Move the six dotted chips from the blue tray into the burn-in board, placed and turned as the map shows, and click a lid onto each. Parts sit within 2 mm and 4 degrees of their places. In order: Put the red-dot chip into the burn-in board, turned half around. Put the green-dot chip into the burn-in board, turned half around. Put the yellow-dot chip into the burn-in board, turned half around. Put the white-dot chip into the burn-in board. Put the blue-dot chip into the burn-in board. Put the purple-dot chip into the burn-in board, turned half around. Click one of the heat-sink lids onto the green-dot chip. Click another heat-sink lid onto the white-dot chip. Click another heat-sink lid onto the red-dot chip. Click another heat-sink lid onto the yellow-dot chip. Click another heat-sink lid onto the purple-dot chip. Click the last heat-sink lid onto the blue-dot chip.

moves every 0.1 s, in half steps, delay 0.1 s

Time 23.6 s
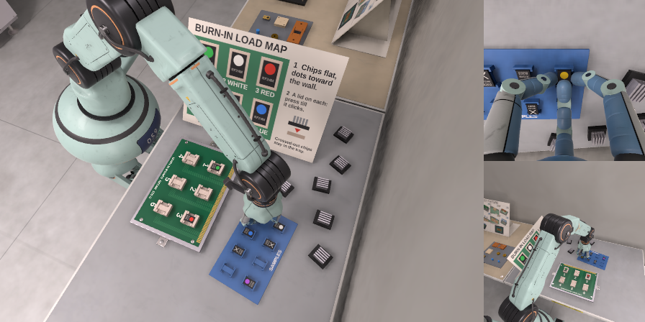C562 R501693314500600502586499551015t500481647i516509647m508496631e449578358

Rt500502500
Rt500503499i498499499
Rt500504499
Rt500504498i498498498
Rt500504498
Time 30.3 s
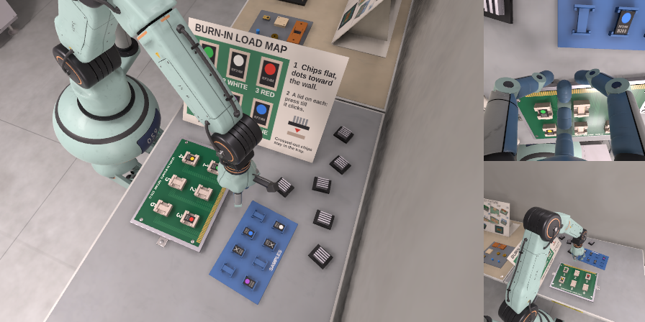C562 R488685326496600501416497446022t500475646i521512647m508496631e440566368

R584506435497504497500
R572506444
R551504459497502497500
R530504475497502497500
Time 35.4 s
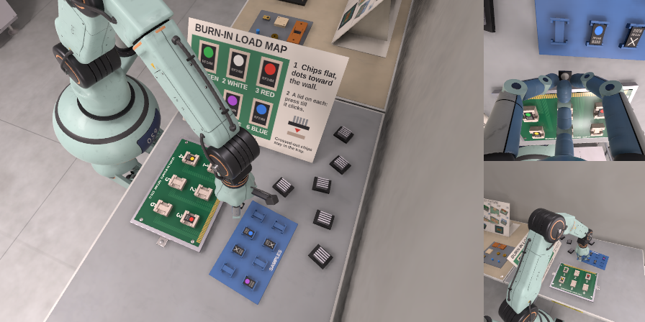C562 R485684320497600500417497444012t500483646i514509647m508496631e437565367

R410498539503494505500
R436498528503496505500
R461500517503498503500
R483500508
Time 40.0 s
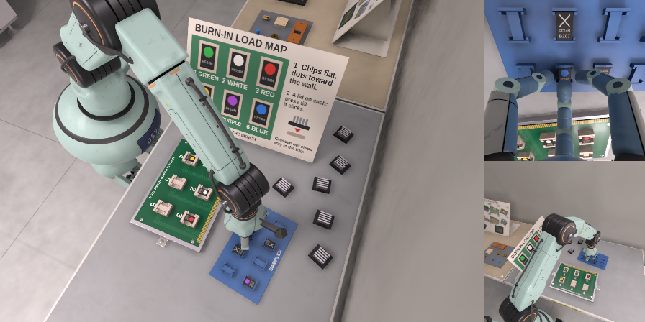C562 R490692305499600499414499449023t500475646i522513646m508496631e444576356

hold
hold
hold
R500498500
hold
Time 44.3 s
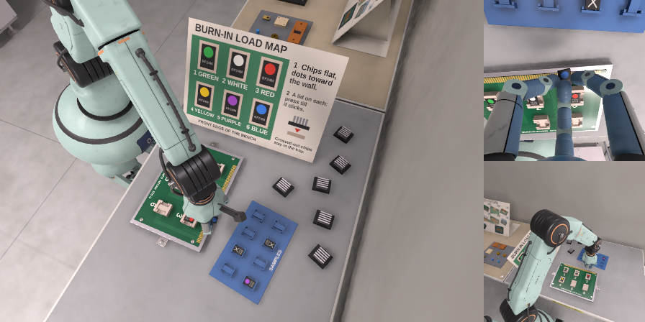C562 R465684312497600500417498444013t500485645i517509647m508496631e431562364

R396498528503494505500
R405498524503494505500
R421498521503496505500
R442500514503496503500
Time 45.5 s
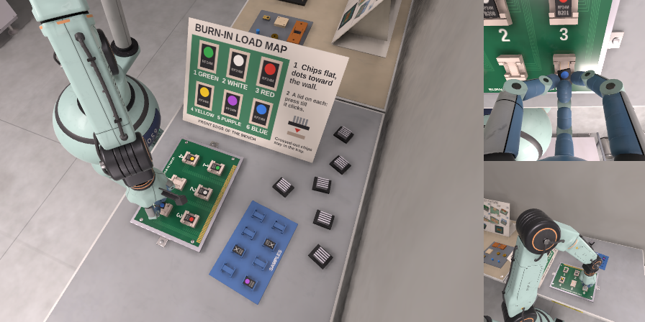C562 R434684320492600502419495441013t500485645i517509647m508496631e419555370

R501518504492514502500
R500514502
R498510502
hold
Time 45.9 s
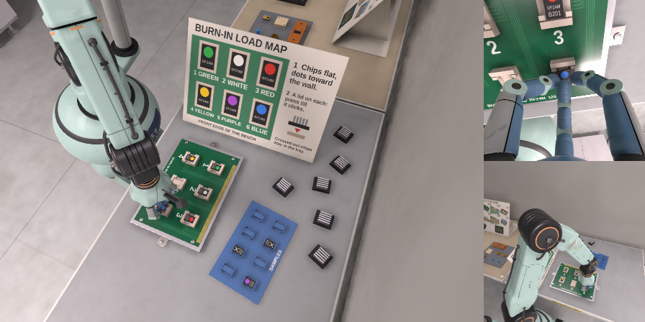C562 R434688321490599498414490450013t500485645i517509647m508496631e421556369

R500502500
hold
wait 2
Rt500497499i503501500
hold
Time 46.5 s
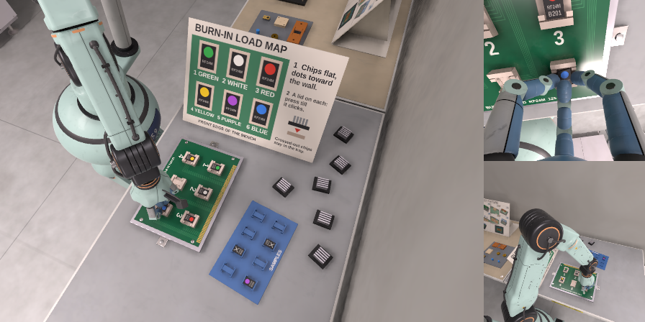C562 R434689321490599497414490450013t500485645i517509648m508496631e421556369

Rt500497499i502502499
Rt500495501i503502500
Rt500494502i502502500
Ri501502500
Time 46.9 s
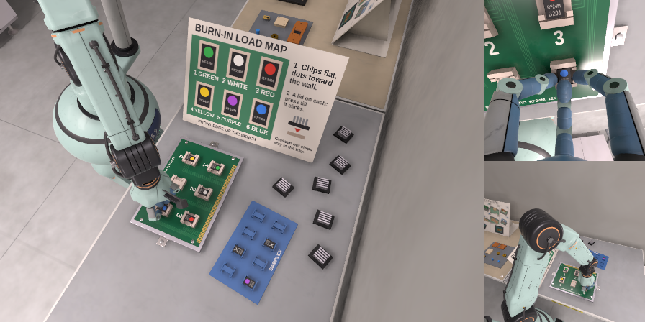C562 R434689321490599498414490450018t500481644i520510647m508496631e421556369

hold
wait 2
R502484498
R507470494
R535470472
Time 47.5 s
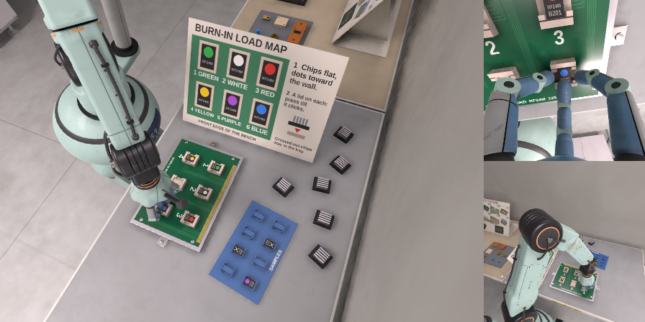C562 R434688321490599498414490450022t500476646i521512647m508496631e420556370

R565480449502500498500
R582494436501500496500
R586502431
R586506431499500496500
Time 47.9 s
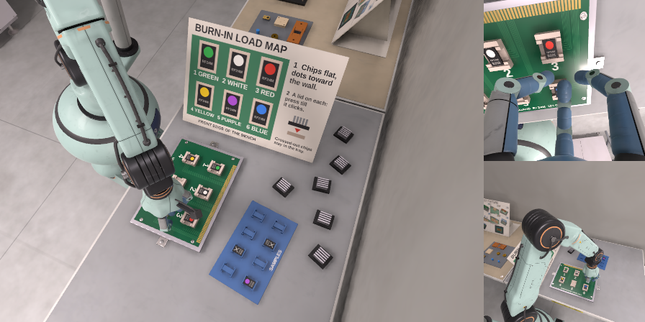C562 R446683311492600498414492450022t500476646i521512647m508496631e424558366

R587508430501500494500
R589508430501500494500
R587508430499498494500
R587508430499498494500
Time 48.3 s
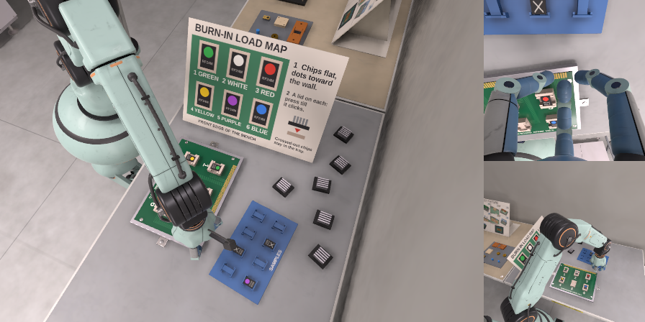C562 R465684296494600499414494449022t500476646i521512647m508496631e433569355

R584508433499500494500
R579508438499500494500
R567506449
R547504463499500496500
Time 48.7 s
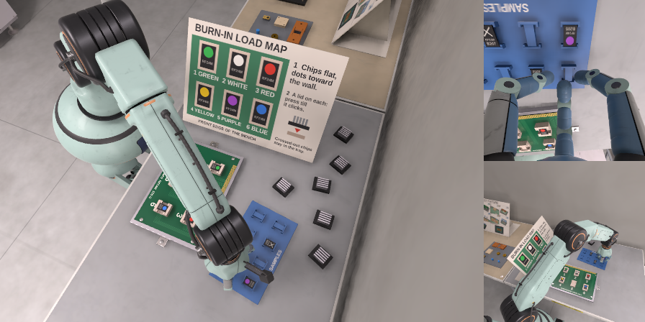C562 R484686281497600499414497449022t500476646i521512647m508496631e441583344

R528504476
R512502489
hold
hold
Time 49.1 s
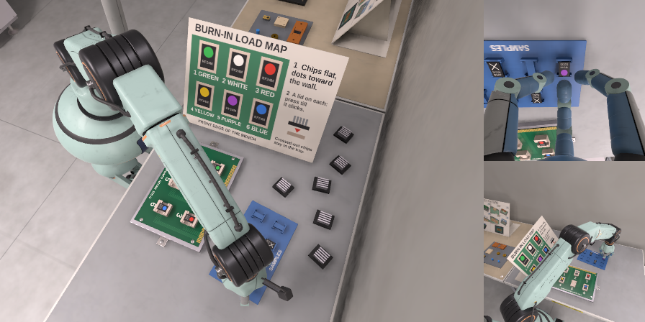C562 R491686275499600499414498449022t500476646i521512647m508496631e444591340

hold
R500514498
R500528500
R500530500
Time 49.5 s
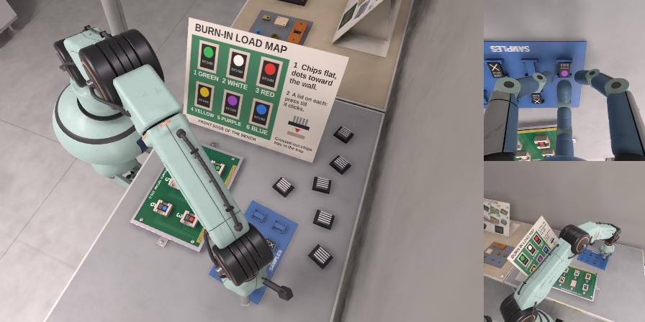C562 R491687275499600499414498449022t500476646i521512647m508496631e444591340

R500522500
R500512500
R500506500
hold
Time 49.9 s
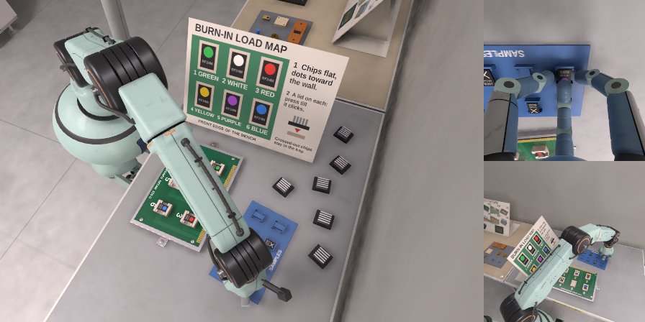C562 R491692275499600499414498449022t500476646i521512647m508496631e445593339

hold
hold
Rt500504501i497498500
hold
Rt500504500i496498500
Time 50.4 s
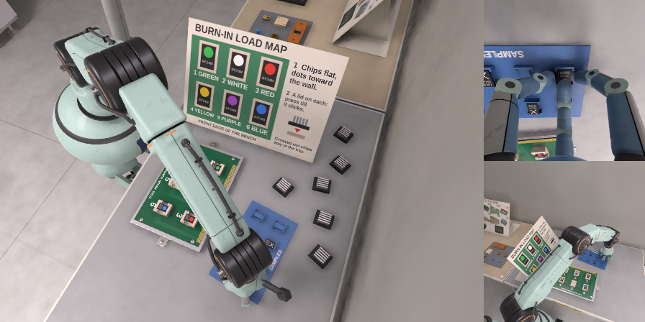C562 R491693275499600499414498449020t500478647i520511647m508496631e445593339

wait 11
Rt500502500i498499500
hold
hold
Rt500501500i499499499
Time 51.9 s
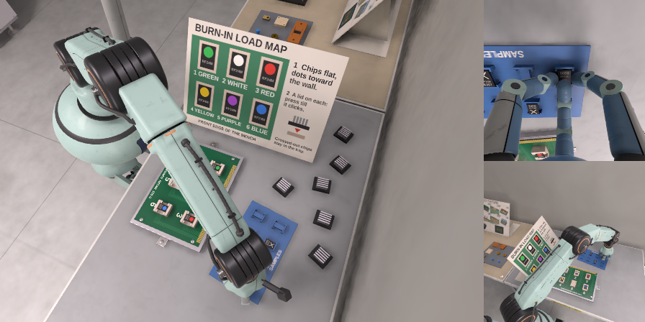C562 R491693275499600499414498449014t500482647i516509647m508496631e445593339

Rt500502500
Rt500504499i498498498
hold
Rt500504498i498497499
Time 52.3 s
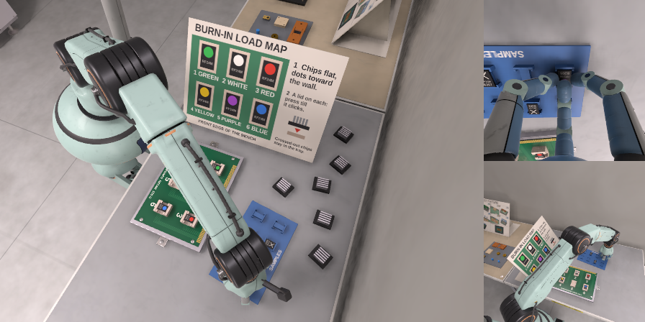C562 R491693275499600499414498449013t500483647i515509646m508496631e445593339

hold
Rt500503498i498496500
hold
hold
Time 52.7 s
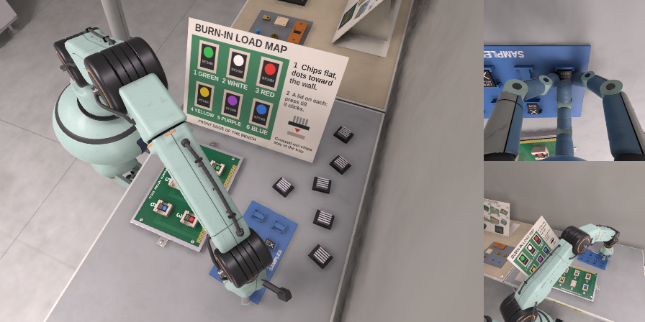C562 R491693275499600499414498449012t500484646i516509647m508496631e445593339

R498482502
R495466505500492500500
R478460523500462500500
R462466541500430502500
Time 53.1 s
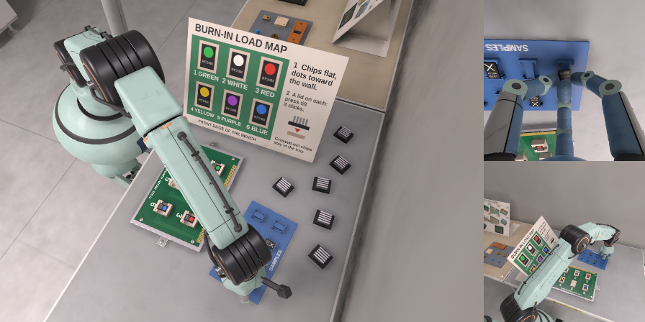C562 R490689275499600498415498447012t500484646i516509648m508496631e444591340

R452478553501414504500
R448490556501406504500
R450496555501404504500
R451498557501402504500
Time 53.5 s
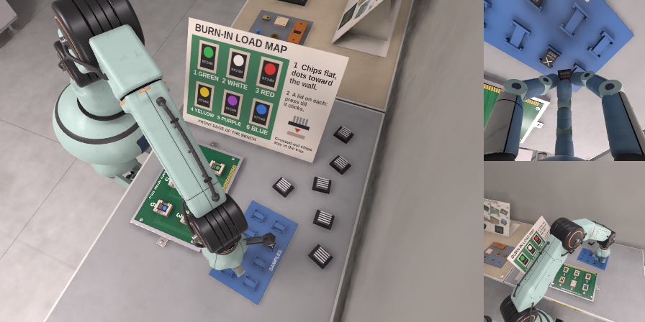C562 R481684286499600497461497408012t500484646i516509648m508496631e439577349

R453498559501402504500
R455498559501404504500
R456498561499404504500
R456498562499404504500
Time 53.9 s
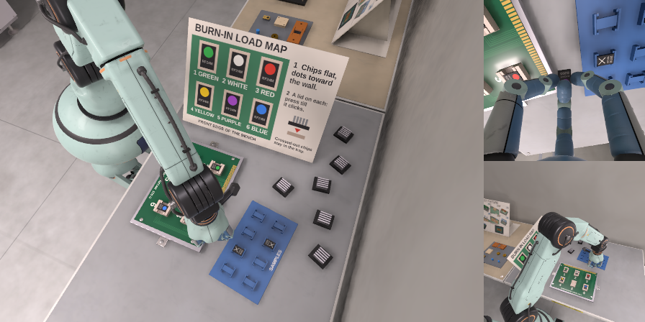C562 R469684301499600496541496409012t500484646i516509648m508496631e433567358

R456498564498402502500
R456498564498404502500
R456498564498404502500
R455498567498402500500
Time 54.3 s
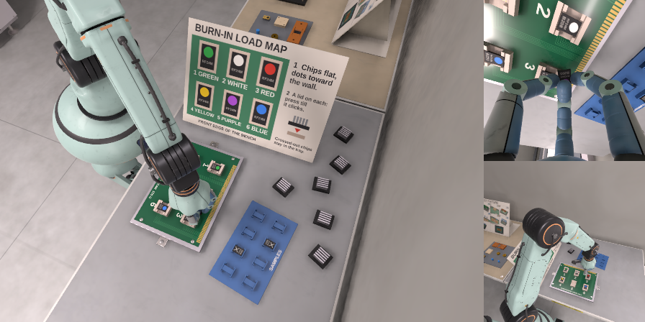C562 R460684315502600493592496460012t500484646i516509648m508496631e427559367

R455498567498404500500
R455498567498406500500
R458498562500414500500
R464500553500424500500
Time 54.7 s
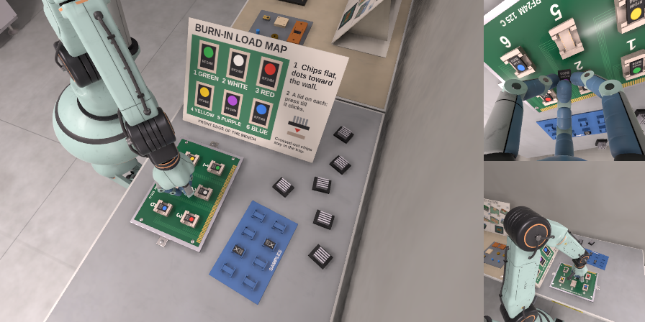C562 R451683330507600494595495530012t500484646i516509648m508496631e420553377

R475500538500446500500
R484500522500466500500
R492500510
hold
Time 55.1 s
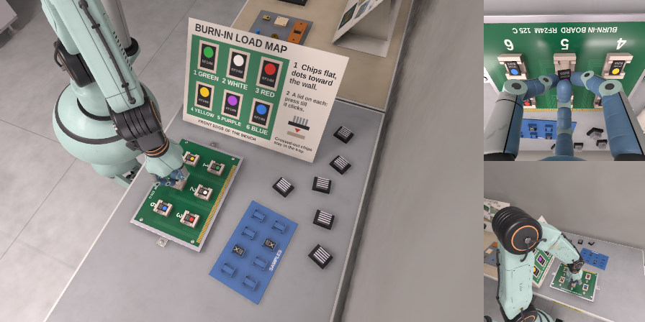C562 R446683337509600496579495561012t500484646i516509648m508496631e415550383

hold
hold
R502510498506504499500
R501522496509508496500
R501522496507508496500
